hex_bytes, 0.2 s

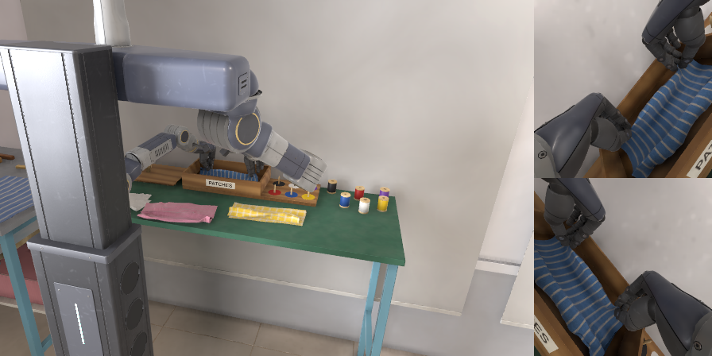R -40 573 1368, 7 95 29, -13 -28 95, 0, tips 15 34 124, 21 48 125, 5 46 126, -13 47 122, -27 49 109. L -203 572 1407, 7 96 28, -54 27 -80, 0, tips 15 -36 124, 20 -48 125, 4 -46 125, -13 -47 122, -28 -49 109. Base. Camera 631, 1 40 92, 100 -4 0

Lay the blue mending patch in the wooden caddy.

7D28728B77B67E47FEFFF8008008008008008008008008008008008008008008007D97918B684C7E6800FFF800800800800800800800800800800800800800800800800800800
